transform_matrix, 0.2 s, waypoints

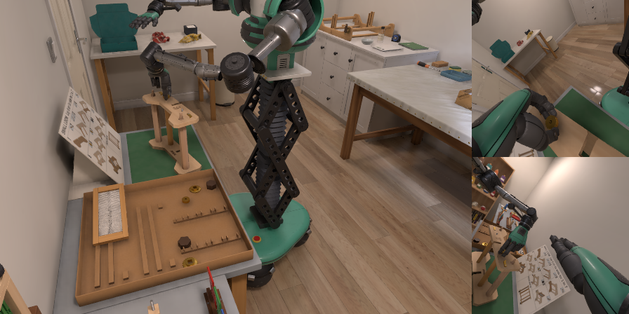R 451 -266 408, 24 41 -88, 42 77 48, 29, tips 56 104 74, 27 143 97, 5 153 102, -18 145 98, -39 121 88. L 435 -8 248, -3 0 -100, 24 97 -1, 19, tips 14 -32 124, 24 -64 125, 6 -67 124, -10 -43 56, -22 -42 51. Base. Camera 565 1252 750, -27 -80 -54, -95 32 0
right matrix: -0.875 0.421 0.238 0.451 0.483 0.772 0.413 -0.266 -0.010 0.477 -0.879 0.408; gripper: 0.029; thumb: 0.056 0.104 0.074; index: 0.027 0.143 0.097; middle: 0.005 0.153 0.102; ring: -0.018 0.145 0.098; little: -0.039 0.121 0.088
left matrix: -0.971 0.237 -0.026 0.435 0.237 0.972 0.001 -0.008 0.025 -0.005 -1.000 0.248; gripper: 0.019; thumb: 0.014 -0.032 0.124; index: 0.024 -0.064 0.125; middle: 0.006 -0.067 0.124; ring: -0.010 -0.043 0.056; little: -0.022 -0.042 0.051
base: 0.000 0.000 0.000

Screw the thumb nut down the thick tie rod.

right matrix: -0.870 0.430 0.241 0.451 0.492 0.767 0.411 -0.266 -0.008 0.476 -0.879 0.408; ring: -0.018 0.144 0.097; little: -0.040 0.123 0.085
left matrix: -0.563 0.826 -0.022 0.435 0.826 0.564 0.001 -0.008 0.013 -0.017 -1.000 0.247; gripper: 0.004; thumb: 0.015 -0.047 0.119; index: 0.022 -0.056 0.123; middle: 0.006 -0.060 0.122
base: 0.000 0.000 0.001
